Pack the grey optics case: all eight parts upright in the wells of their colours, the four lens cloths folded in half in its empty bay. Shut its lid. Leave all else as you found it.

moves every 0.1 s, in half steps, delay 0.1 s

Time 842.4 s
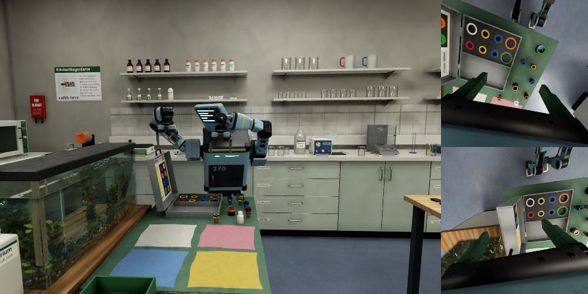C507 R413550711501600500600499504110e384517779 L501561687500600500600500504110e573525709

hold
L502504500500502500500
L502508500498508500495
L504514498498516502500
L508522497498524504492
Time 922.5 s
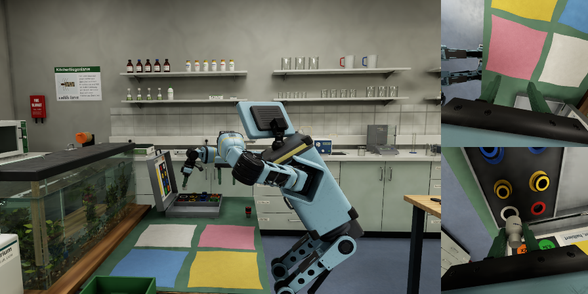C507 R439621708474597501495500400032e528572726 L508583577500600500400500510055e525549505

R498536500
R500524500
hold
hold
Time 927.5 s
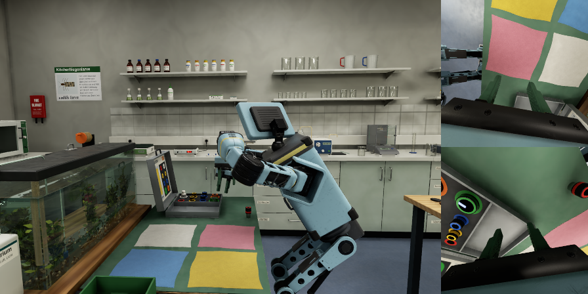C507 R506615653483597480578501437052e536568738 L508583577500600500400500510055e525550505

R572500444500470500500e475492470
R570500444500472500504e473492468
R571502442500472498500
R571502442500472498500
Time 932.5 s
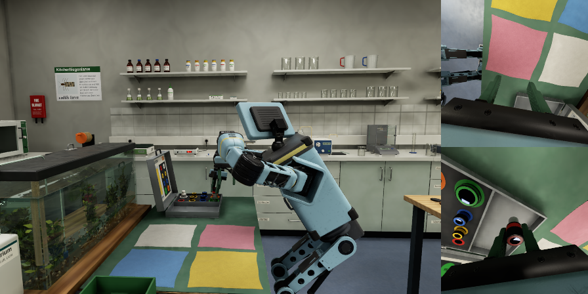C507 R487615657479597484560500420031e534568735 L508583577500600500400500510055e525549505

R429500542500528500500e496498494
R429500542500528502500e496496494
R427498542500528502500e491498489
R429498542500528500500e489496485
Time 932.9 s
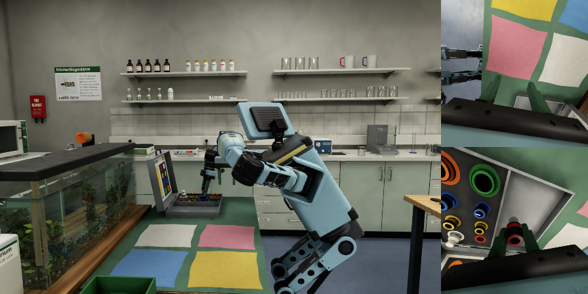C507 R471615667476597489541500409031e532568733 L508583577500600500400500510055e525550505

R429500542500528500500e484496479
R429500542500530502500e486498481
R429500542500530502500e484500477
R429498542500528500500e479500470
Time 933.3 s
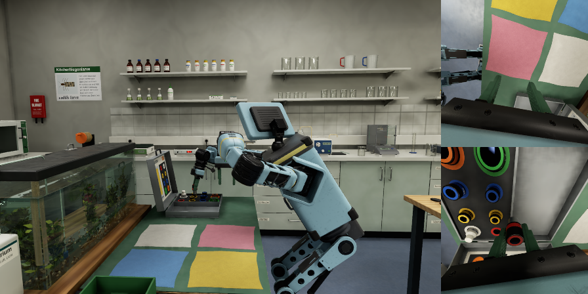C507 R455615676475597495520500402031e529568729 L508583577500600500400500510055e525550505

R429500542500526500500e477498464
R431504542500528502500
R439520537500526502500
R448538530500520500500
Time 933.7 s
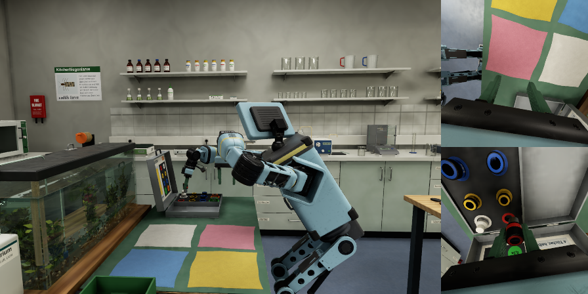C507 R441617685474597500500500400031e524568720 L508583577500600500400500510055e525549505

R467546517502512500500
R486546505
R498534500
R502522500
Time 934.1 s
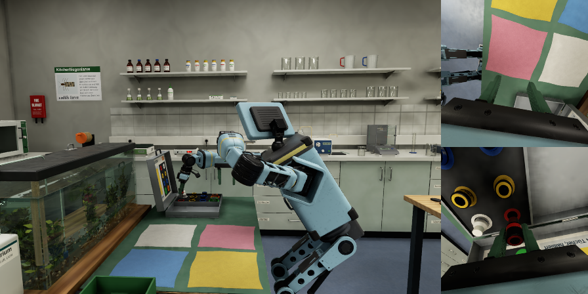C507 R436626688474597502494501400031e522573716 L508583577500600500400500510055e525550505

R500510500
hold
hold
hold
R500504500
